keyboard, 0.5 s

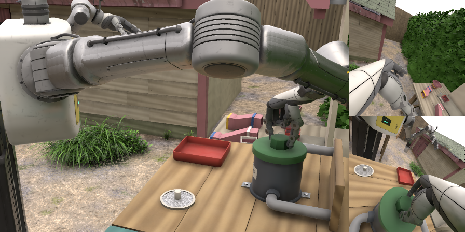R 258 387 883, 0 100 1, -58 0 82, 24, tips 14 23 134, 15 79 135, 7 47 73, -11 43 66. L -168 246 1625, 75 57 -32, -34 -8 -94, 104, tips 9 10 133, 25 -112 135, 7 -113 135, -11 -113 131. Base. Camera 535, 0 35 94, 100 1 0

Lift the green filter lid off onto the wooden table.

R> r1 w1 q60 x15 middle 0 1 -5 ring 0 1 -3
